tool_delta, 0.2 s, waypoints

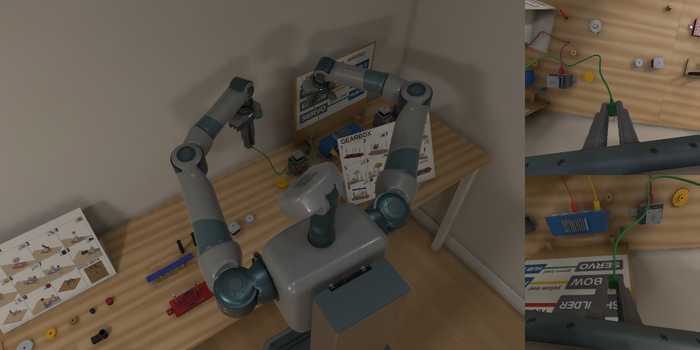R 140 1135 1408, -14 90 42, -95 0 -31, 16. L -120 1137 1171, 2 100 -1, -67 1 -74, 16. Base. Camera 1435, -5 75 66, 100 6 0

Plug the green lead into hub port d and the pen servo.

R500498501500500500484 L500498500500500500484 B506462489
